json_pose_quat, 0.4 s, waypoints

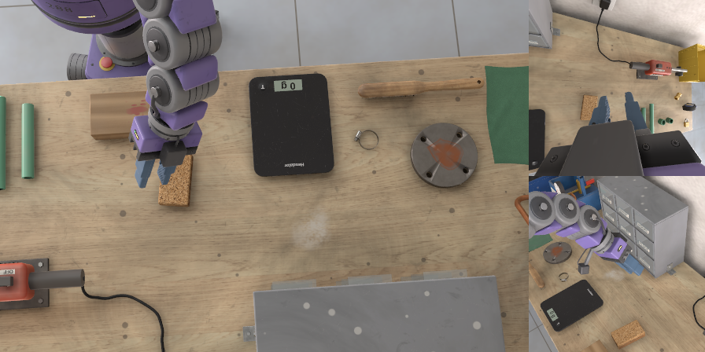R 553 294 1236, 51 -25 -82, 34 -82 46, 28. Camera 741 498 2342, -19 -2 -98, -13 99 0
{"arm": {"position": [0.553, 0.294, 1.236], "rotation": [0.190, 0.927, 0.229, 0.229], "gripper": 0.028}}

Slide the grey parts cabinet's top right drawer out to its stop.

{"arm": {"position": [0.566, 0.358, 1.202], "rotation": [0.287, 0.818, 0.353, 0.351]}}
